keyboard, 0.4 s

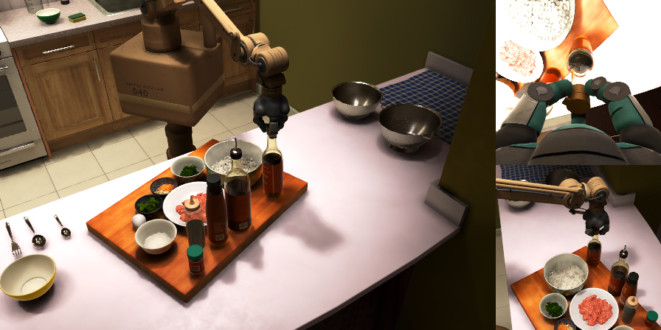R 56 766 1179, 0 100 0, 91 0 -41, 24, tips 0 -20 119, 18 11 119, -23 13 119. Camera 1081, -1 61 79, 100 2 0

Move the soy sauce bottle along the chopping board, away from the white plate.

> d16 w14 q16 x15 index 0 1 0
